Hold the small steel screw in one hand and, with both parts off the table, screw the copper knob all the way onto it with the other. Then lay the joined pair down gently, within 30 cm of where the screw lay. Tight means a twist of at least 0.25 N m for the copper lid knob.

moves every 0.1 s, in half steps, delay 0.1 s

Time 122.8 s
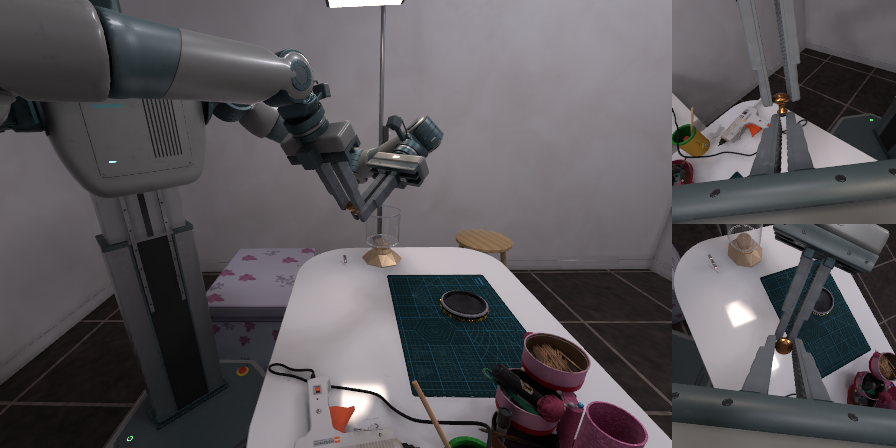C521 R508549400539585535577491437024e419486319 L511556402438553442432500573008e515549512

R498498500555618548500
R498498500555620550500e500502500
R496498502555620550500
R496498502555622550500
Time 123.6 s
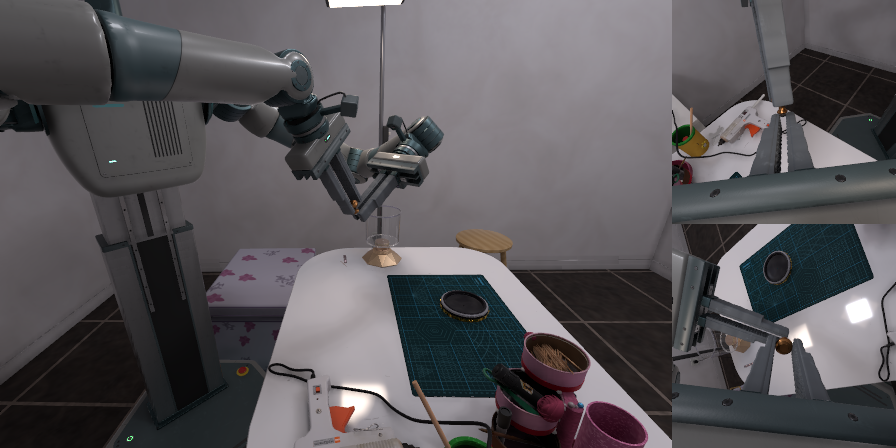C521 R508549400539585535446552434023e419487319 L510556402438553443432500574008e515549512

R496498502557622550500
R496498502557620550500
R498498502553614548500
R498498502538582534500
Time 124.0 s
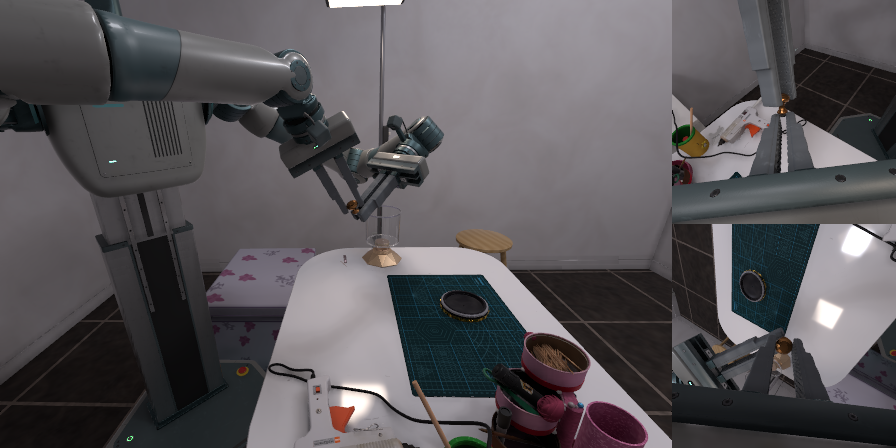C521 R508549401539585535409541504023e419487319 L511556402438553443432500574008e515549512

hold
R496498500507516507500
hold
hold
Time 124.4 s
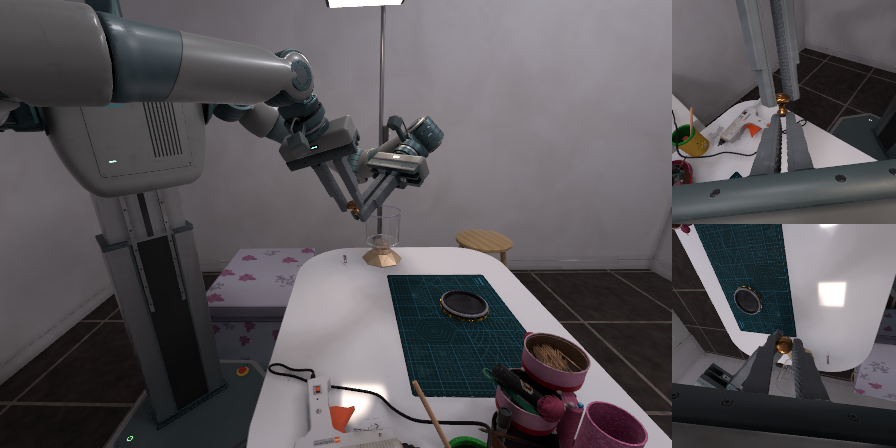C521 R508549401539585536410528533023e419487319 L511556402438553443432500574008e515549512

hold
R496498500500500500537
hold
hold
hold
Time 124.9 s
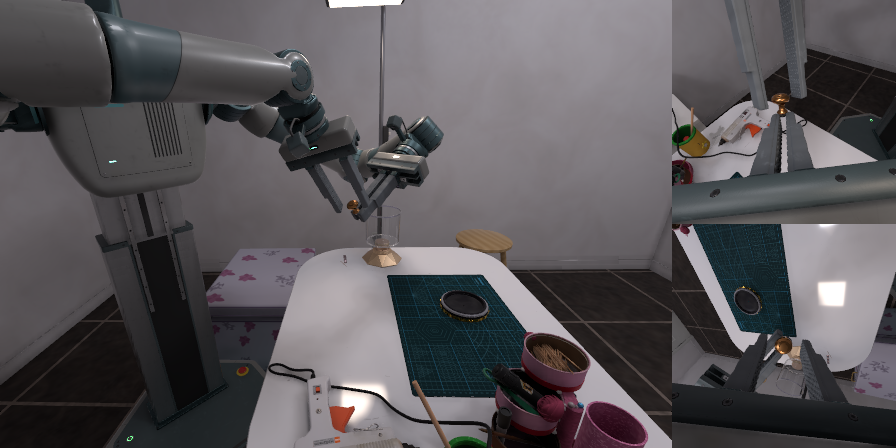C521 R508549400539585536410527533060e419487319 L511556402438553442432500573008e515549512

R492488497498496498500
R483472488495488493500
R472454479489478491500 L511502511
R463442470487472489500 L537508528
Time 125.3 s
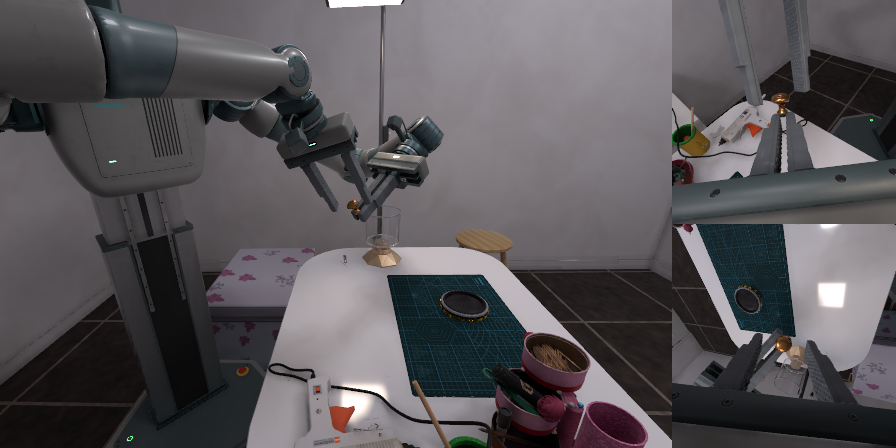C521 R507547400539585536409529529060e419487318 L511556402438553442432500573008e515549512

R456436463485468486500 L561524547502500496500
R452436461485466486500 L576544557509500491500
R448442458483464486500 L576564557516500482500
R448444456483464486500 L573578552525500473500
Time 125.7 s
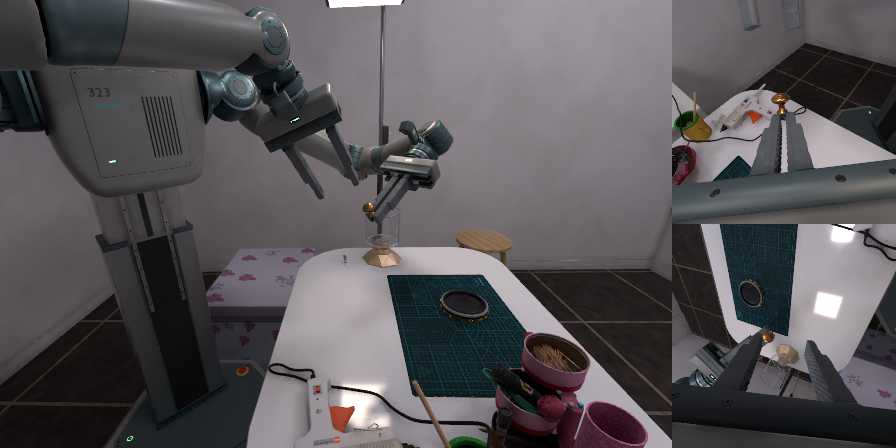C521 R500537393539585536408538510060e412481313 L521561410439556443432500573008e515547515

R448452456485468486500e451474468 L567586548530500467500
R454460461487472489500 L559592545532500465500
R465470470491480491500 L556598542532500465500
R477484485494488495500 L552600540532500463500
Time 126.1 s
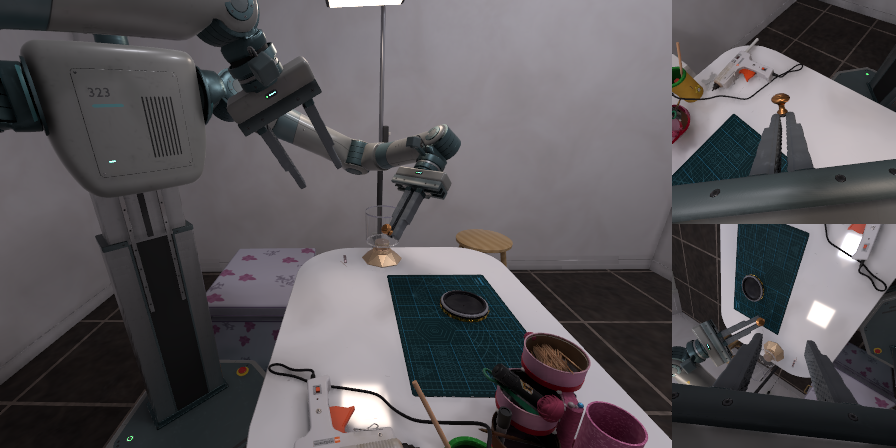C521 R493529386539585535412545490060e403476307 L532576418451574454432500574008e517543516

L548604537532500463500
R496498500 L544604535532500463500
L539606532532500465500e496520483
L535606528530498465500
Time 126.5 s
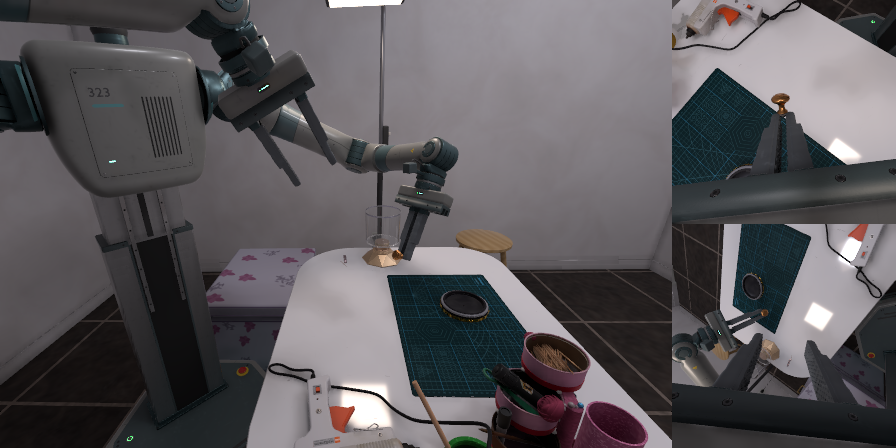C521 R491528385539585535413546486060e401475305 L541594424467589470433500574008e517542516

L530604523530498465500
L526598521528500467500
L520590516523500472500
L513582511516500482500
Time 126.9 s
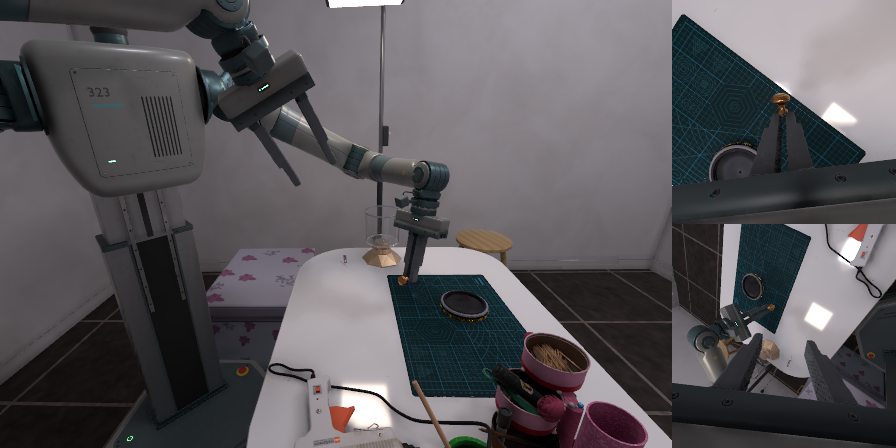C521 R491528385539585535413546486060e401475305 L546611428485598486432500573008e516546513

L507574507509500489500
L504564504
L502552504
L500540502
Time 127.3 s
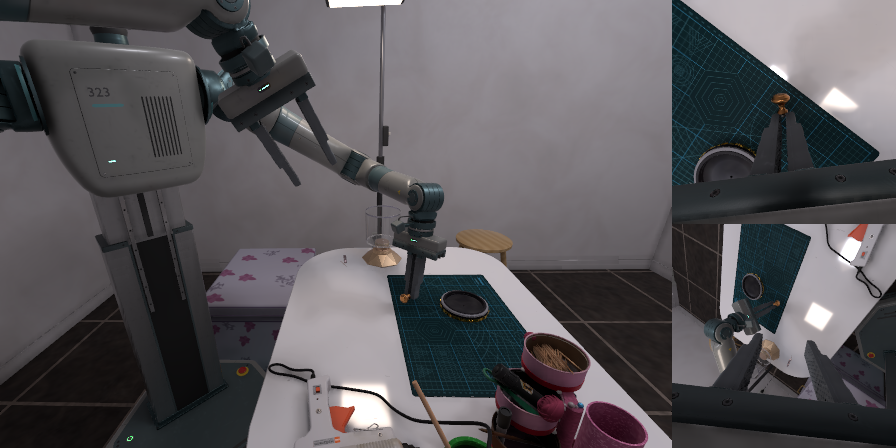C521 R491528385539585535412546486060e401475305 L548624429491599492432500574008e515550511

L498528502
L498520500
L496512500
hold
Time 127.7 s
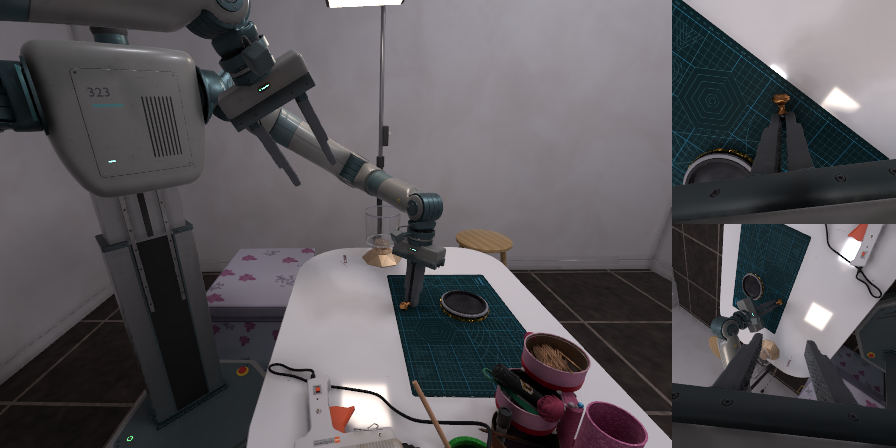C521 R491528385539585535412546486060e401475305 L548629430491599492432500574008e514552510

hold
L498500500500500500526
hold
hold
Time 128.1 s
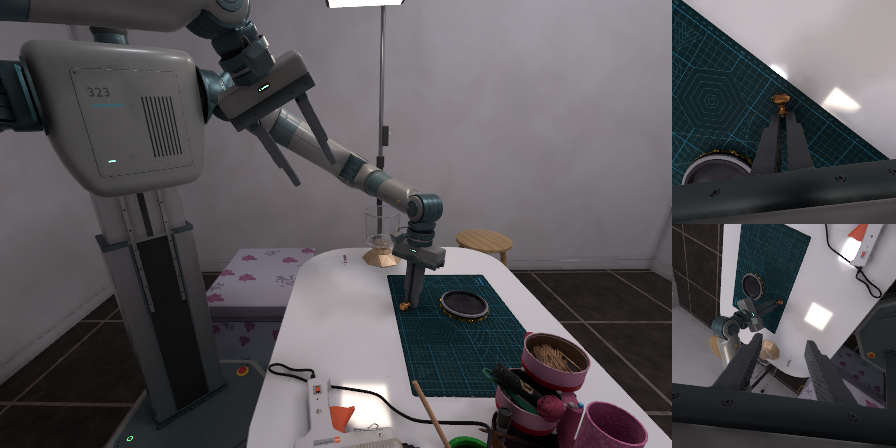C521 R491528385539585535412546486060e401475305 L548630430491599492432500574022e513552510

hold
L498494500
L498476502
L498454502
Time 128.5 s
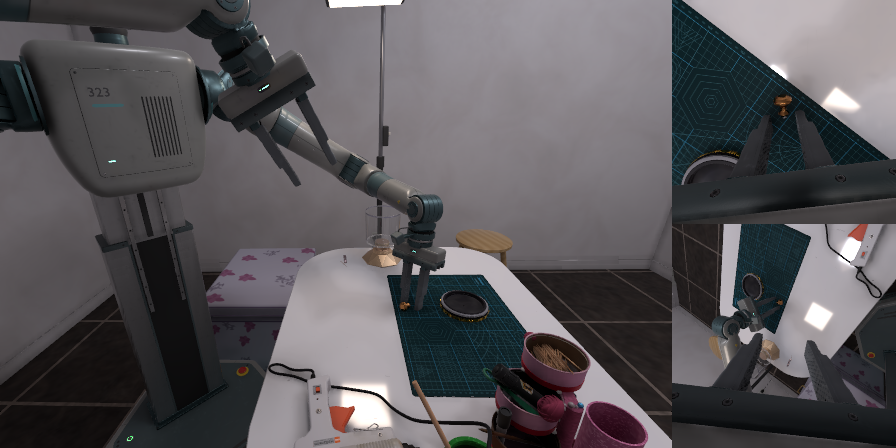C521 R491528385539585535412546486060e401475305 L548630429491599492432500574034e513553509

L503422506e513476507
L507402511
L516388518
L518392520
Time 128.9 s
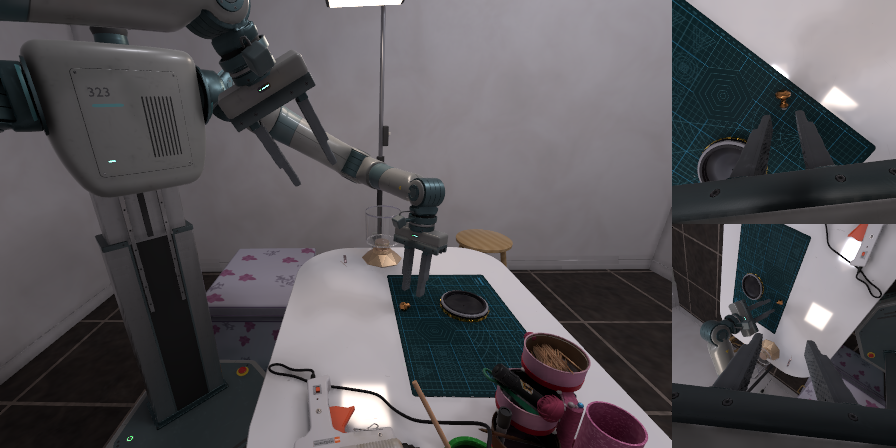C521 R491528385539585536412546486060e401475305 L549618431492599491432501574034e515549512

L514420516
hold
R496498500
hold
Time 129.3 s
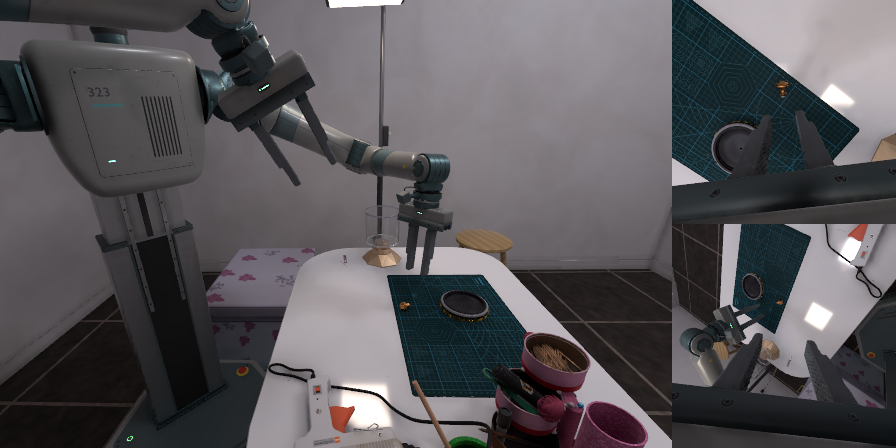C521 R491528385539585535412546486060e401475305 L551606433491599492432500574034e518542514

hold
hold
hold
hold
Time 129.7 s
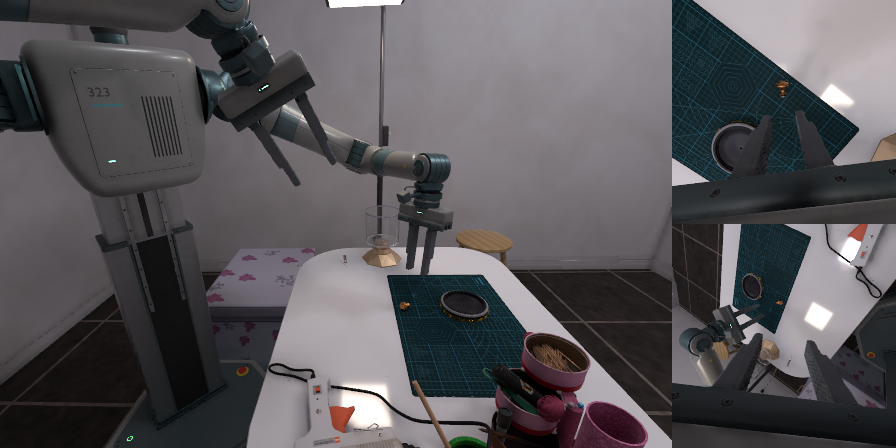C521 R491528385539585535412546486060e401475305 L551606433491599492432500574034e518542514

hold
hold
hold
hold
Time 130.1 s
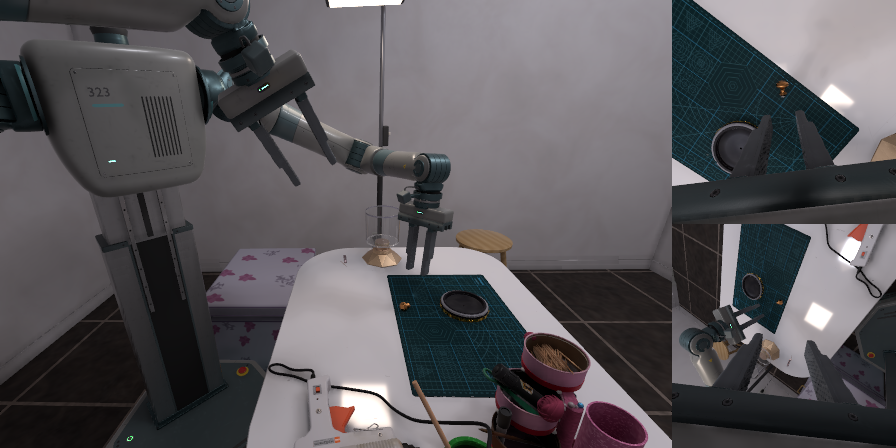C521 R491528385539585535412546486060e401475305 L551606433491599492432500574034e518542514

done
